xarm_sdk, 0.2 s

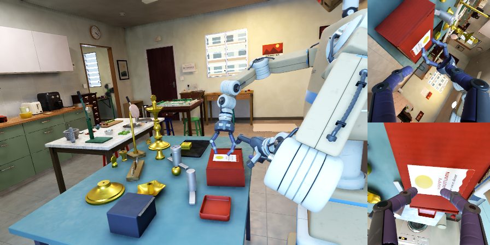R 444 -48 908, 1 38 -93, -96 -26 -12, 41, tips 0 -29 146, 0 29 147. L 313 70 977, 66 -66 -35, 60 19 78, 59, tips 0 38 146, 0 -38 146. Base. Camera 138 829 1277, 48 -85 -23, -88 -47 -9
right.set_servo_cartesian([444.1, -47.9, 907.7, -172.7, 21.0, -72.1])
right.set_gripper_position(276)
right.move_thumb(0.0, -28.8, 146.0)
right.move_index(0.0, 28.7, 146.7)
left.set_servo_cartesian([313.0, 70.2, 977.3, 114.5, 31.6, 58.5])
left.set_gripper_position(400)
left.move_thumb(0.0, 38.3, 146.3)
left.move_index(0.0, -37.7, 146.5)
base.move(0.0, 0.0, 0.0)

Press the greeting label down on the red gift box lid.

right.set_servo_cartesian([417.9, -55.4, 904.9, -172.7, 21.2, -72.0])
right.set_gripper_position(274)
right.move_thumb(0.0, -29.1, 145.8)
right.move_index(0.0, 28.1, 146.9)
left.set_servo_cartesian([311.2, 71.6, 978.1, 114.0, 31.5, 57.9])
left.set_gripper_position(405)
left.move_thumb(0.0, 39.1, 146.2)
left.move_index(0.0, -37.7, 146.3)
base.move(0.0, 0.1, 0.0)
